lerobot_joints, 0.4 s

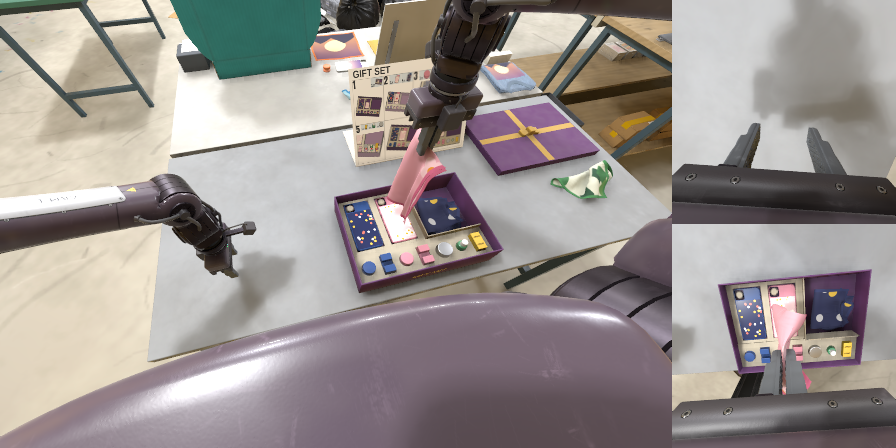R joints 138 52 -132 109 -80 26 -41, 455 -288 321, -1 1 -100, 0 -100 -1, 4. L joints 90 40 -123 102 -57 -7 60, 428 192 47, 0 0 -100, -100 0 0, 55. Torso joints 818. Base. Head -14 60. Camera 121 -17 692, 48 -12 -87, -24 -97 0
{"right_j1.pos": 137.9, "right_j2.pos": 51.8, "right_j3.pos": -131.8, "right_j4.pos": 108.7, "right_j5.pos": -79.8, "right_j6.pos": 25.9, "right_j7.pos": -41.3, "right_grip.pos": 4, "left_j1.pos": 90.0, "left_j2.pos": 39.6, "left_j3.pos": -123.2, "left_j4.pos": 102.0, "left_j5.pos": -57.5, "left_j6.pos": -6.7, "left_j7.pos": 60.3, "left_grip.pos": 50, "t1.pos": 818.1, "forward.pos": 0.0, "left.pos": 0.0, "turn_left.pos": 0.0, "pan.pos": -14.1, "tilt.pos": 60.0}

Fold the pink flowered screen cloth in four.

{"right_j1.pos": 140.7, "right_j2.pos": 58.3, "right_j3.pos": -136.9, "right_j4.pos": 103.7, "right_j5.pos": -83.3, "right_j6.pos": 23.3, "right_j7.pos": -53.6, "right_grip.pos": 0, "left_j1.pos": 90.0, "left_j2.pos": 39.6, "left_j3.pos": -123.2, "left_j4.pos": 102.0, "left_j5.pos": -57.5, "left_j6.pos": -6.7, "left_j7.pos": 60.3, "left_grip.pos": 50, "t1.pos": 818.0, "forward.pos": 0.0, "left.pos": -0.1, "turn_left.pos": 0.0, "pan.pos": -14.1, "tilt.pos": 60.0}
